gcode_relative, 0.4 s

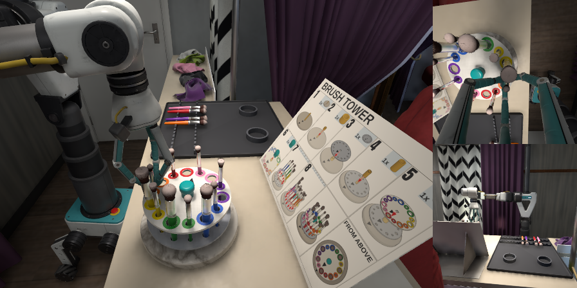R 483 -432 126, 4 2 -100, -89 45 -3, 5, tips 0 -6 199, 13 8 199, -5 3 199. Base. Camera 636 -796 466, -5 83 -56, 100 6 0

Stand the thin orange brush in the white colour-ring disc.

G91 G1 X-0.6 Y0.2 Z1.7 A0.0 B0.0 C0.0 S9.3
M100 (thumb) 0.0 -4.6 1.2
M100 (index) 4.7 2.6 1.2
M100 (middle) -5.5 3.0 2.1
